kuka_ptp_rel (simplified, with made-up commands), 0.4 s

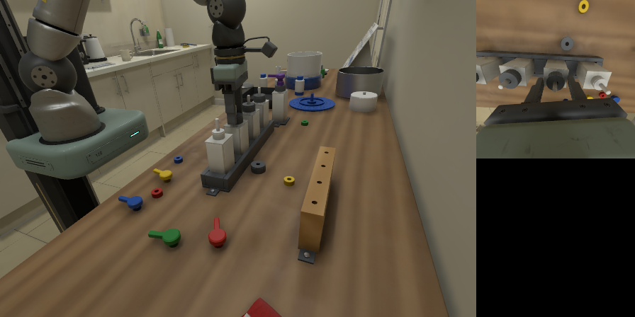R joints -46 29 -41 111 25 49 164, 498 103 130, 0 0 -100, 12 -99 0, 48. Torso joints 493. Base. Camera 730 -422 330, -35 80 -49, 93 37 -7

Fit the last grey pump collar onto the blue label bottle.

PTP_REL {A1 2.31, A2 -4.54, A3 2.23, A4 -3.96, A5 -6.28, A6 5.83, A7 -15.02}
